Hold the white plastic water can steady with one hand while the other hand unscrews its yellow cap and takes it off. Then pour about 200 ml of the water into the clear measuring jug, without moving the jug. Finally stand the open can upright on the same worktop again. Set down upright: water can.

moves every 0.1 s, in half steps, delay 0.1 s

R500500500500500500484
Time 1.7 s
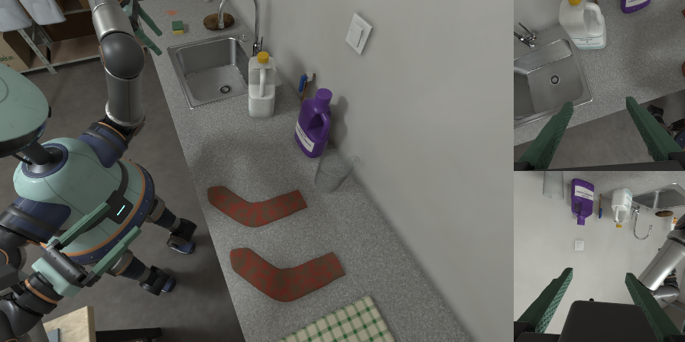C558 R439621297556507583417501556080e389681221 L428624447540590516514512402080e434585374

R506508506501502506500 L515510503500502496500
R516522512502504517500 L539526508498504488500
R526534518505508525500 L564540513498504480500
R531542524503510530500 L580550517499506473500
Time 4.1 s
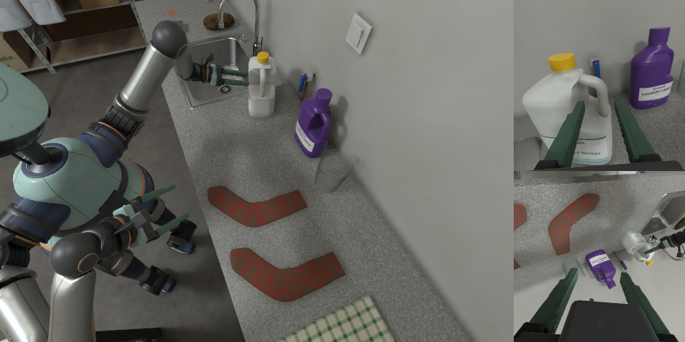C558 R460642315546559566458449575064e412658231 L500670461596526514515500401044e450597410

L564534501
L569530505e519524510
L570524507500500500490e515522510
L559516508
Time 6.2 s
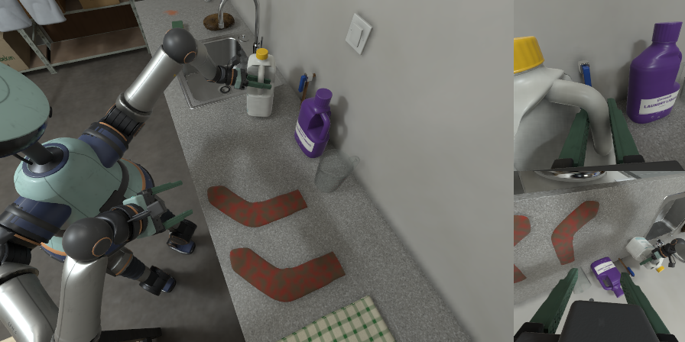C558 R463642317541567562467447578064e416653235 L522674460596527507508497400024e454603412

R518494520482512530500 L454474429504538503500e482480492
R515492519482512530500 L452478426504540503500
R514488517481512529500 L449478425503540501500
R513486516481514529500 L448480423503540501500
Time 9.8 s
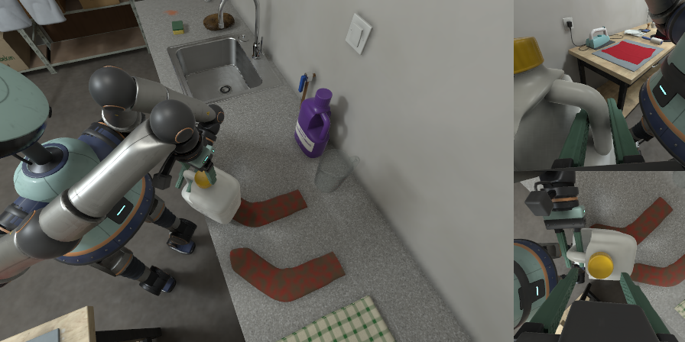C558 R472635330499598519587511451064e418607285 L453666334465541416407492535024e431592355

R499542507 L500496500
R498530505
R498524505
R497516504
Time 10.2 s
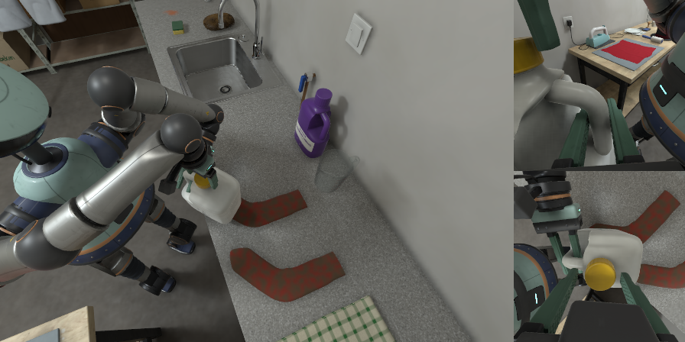C558 R472643331497598519585513448064e419608281 L453666334465542416407492535024e431591355

hold
hold
hold
R500498500500500500460
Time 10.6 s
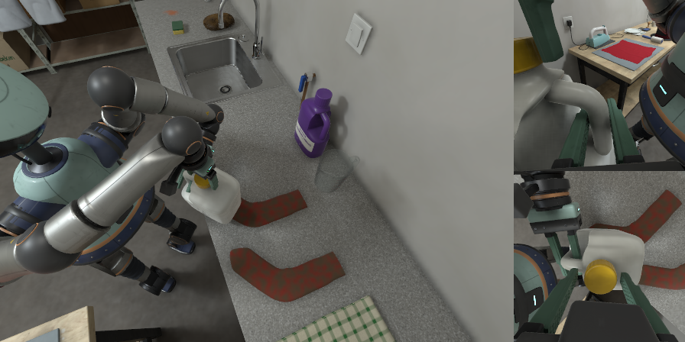C558 R472644332497598519585513448064e420609279 L453666334465542416407492535024e431591355

R500500500500500500460
R498500501500500500460
R497500499500500500460
R497498499500500500490
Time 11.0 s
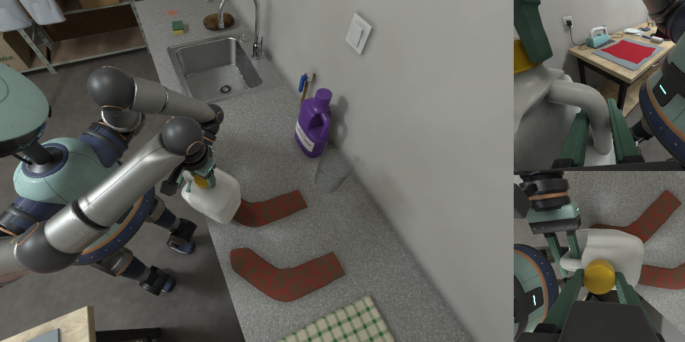C558 R472644331497598519584513448047e420609280 L453666334465542416407492535024e431591355

R498500501500500500490
R498500501502490499490
R498500501503474496500
R496498500502452492500
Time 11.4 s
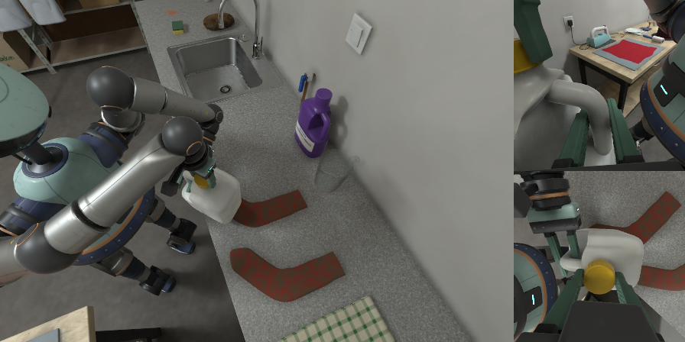C558 R472644331498598520586512451047e420609279 L453666334466542416406493534024e431591355

R495500498499430487500
R495500498498412485500
R495500498499398482500
R495500498501394481500 L502498503500504496500
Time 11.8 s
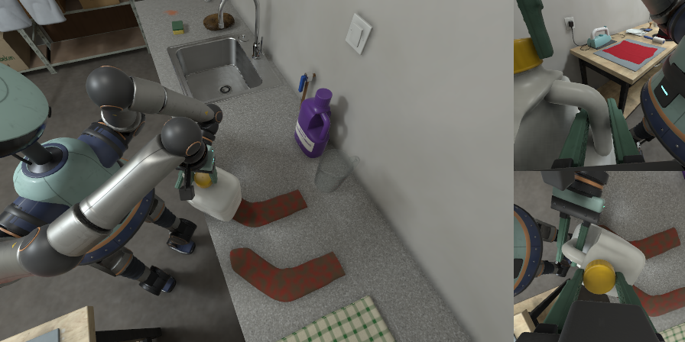C558 R472644332498598520600502499047e420610279 L453666334466541416406493534024e431591355

R495498498501396481500
R495498498502396483500
R496498500502396483500
R496498500503398485500
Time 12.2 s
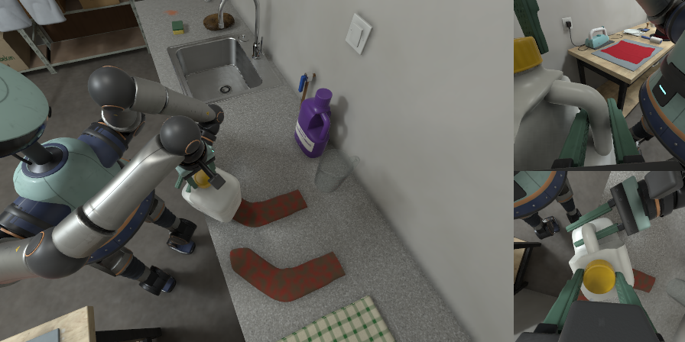C558 R472644331499598520578488561047e422612278 L452666334465541416407493536024e431591355

R495498498503396485500 L501498502
R493498499502394483500
R495498498502394483500
R495498498503396485500e499500507
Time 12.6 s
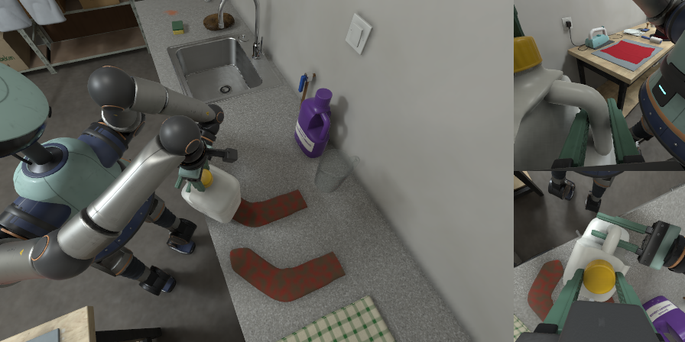C558 R472644332500598520503480598047e423614278 L452666334465541416407493536024e431591355

R495498498501396486500
R495496498502396483500
R495498498502396483500
R496498497503398485500e499496503
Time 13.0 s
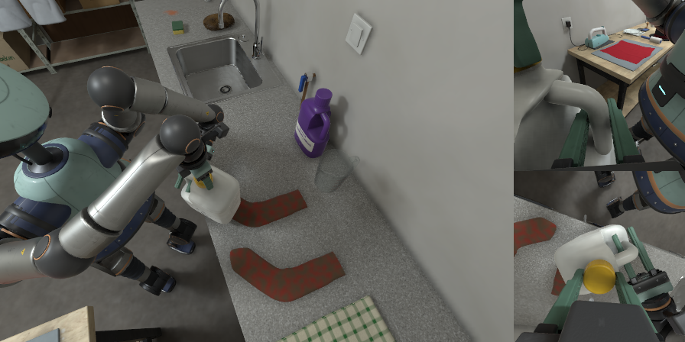C558 R472644332499598520432485572047e423615278 L452666334465542416407493536024e431592355

R496498497502396483500
R495498498502396483500
R496498497502396483500e499498507
R496498497502396483500
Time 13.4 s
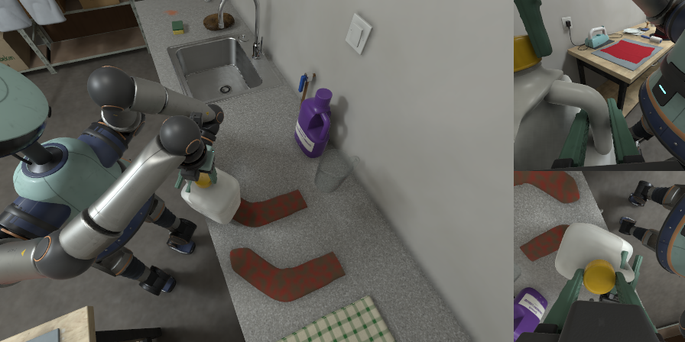C558 R472644332499598520400497506047e423615278 L452666334465542416407493536024e431591355

R496496497501398481500
R496496497501396481500e499498507
R496496497501394481500
R496494497501398481500e498496505
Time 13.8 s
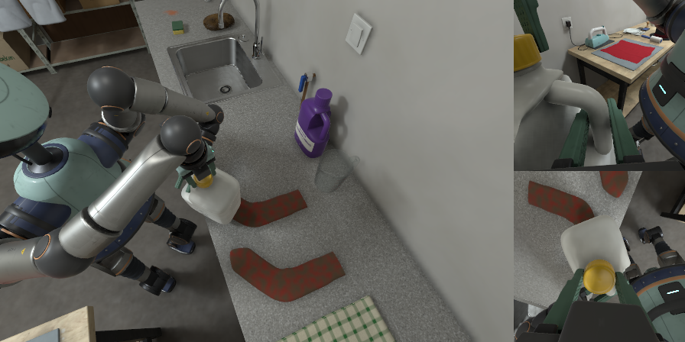C558 R472644332498598520419510443047e423615279 L452666334465542416407493536024e431591355

R498496497501396481500
R498496497501398481500e497496504
R499498498503398480500
R499496498503398480500
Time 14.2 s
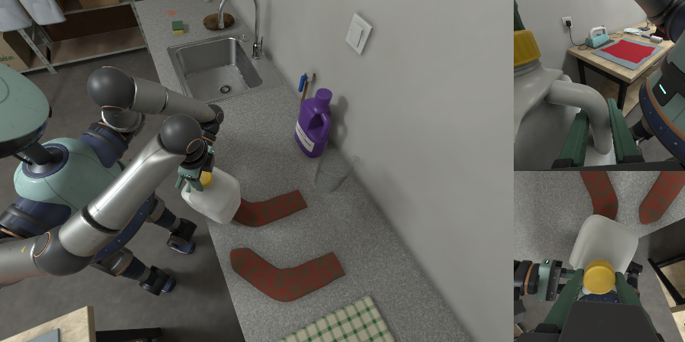C558 R472643331498598520492519402047e423614279 L453666334465542416407493536024e431591355

R497496499503400480500
R500498500503420485500
R497500499501458493500
R497500499
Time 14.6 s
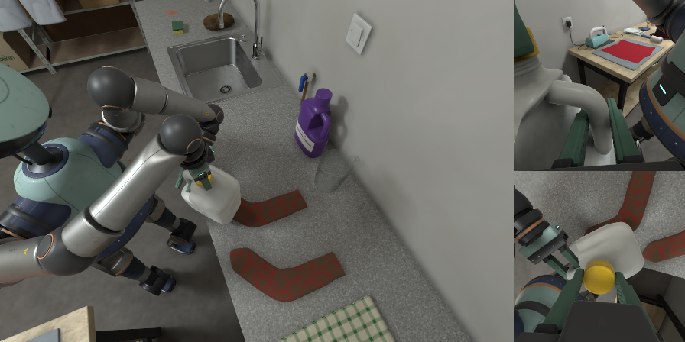C558 R472642331497598520553519417047e423615280 L453666334465542416407493536024e431591355

hold
hold
R500482491500502500500
R503470476500504500500
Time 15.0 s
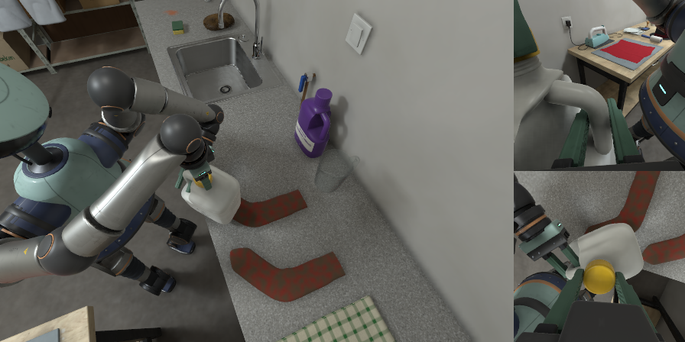C558 R472642331497598520554518418047e424615280 L453666334465542416407493536024e431592355

R507498450499510498500
R511540430497518499500e500514418 L503494501499496498500
R514568422498522501500 L515492498502492499500e501494513
R514580422498522501500 L530482501500484500500e499490523
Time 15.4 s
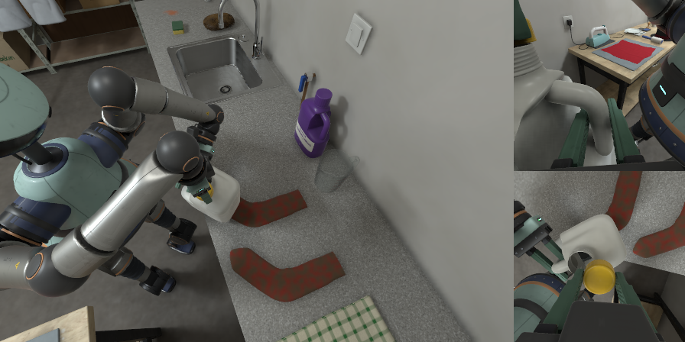C558 R474644320500598520546517413047e423615271 L453667334465542417407490534025e431592355

R511586425497524499500 L545474503499476503500e498490526
R512588427496526500500 L553470500498472505500e498488526
R514594430495528498500 L559470499498468505500e499490523
R516590438497530499500 L564476499499466510500e501496513
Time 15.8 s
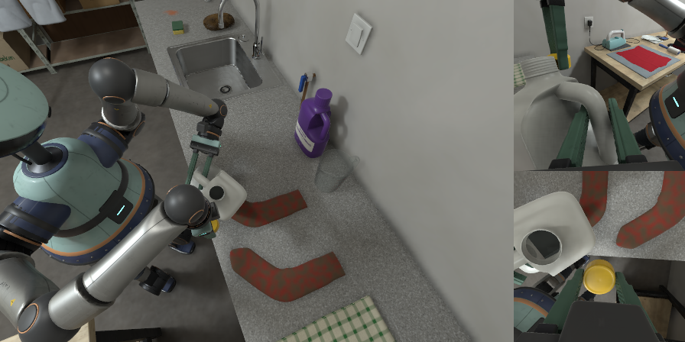C558 R476660306503598518532516407047e422624253 L461663334475542413403484521027e431589359

R514592447497532499500 L565474498501466513500e502502508
R513594458497536499500 L567476502502466515500e502500503
R512592477496538497500 L569474501499466514500e504500503
R512588493498538497500 L568476499497466515500e505502502
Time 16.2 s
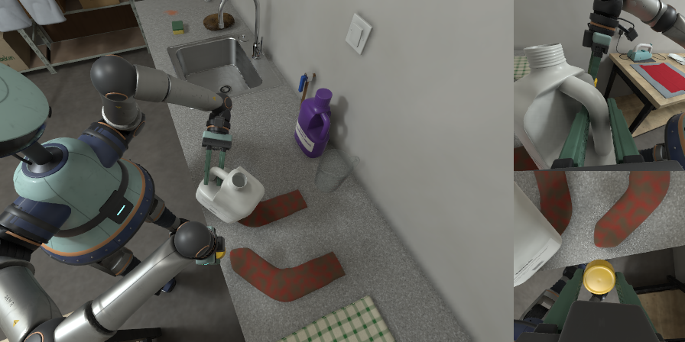C558 R480683294508599514505514401047e419633243 L477658334494540409404471494024e432589361

R509586513498536497500 L568476499496466518500e506504503
R509580529497536499500 L569476501495468516500e506504503
R507576549497538499500 L569478501494468515500e508504502
R505572563496538497500 L572478501494466517500e508504502
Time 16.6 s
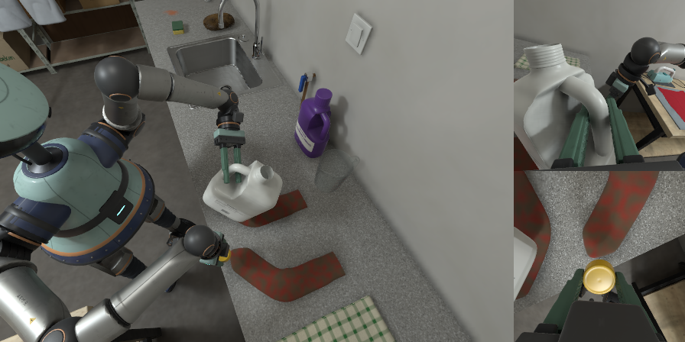C558 R483701297512599509478512403047e421640244 L492654334511538408414458472024e433590361

R503562571498532497500 L569480501492468518500e510504501
R503554571499528498500 L569480501491468516500e513506502
R502546554499520498500 L571480500491468516500e513506502
R500540532499512498500 L571480500489468517500
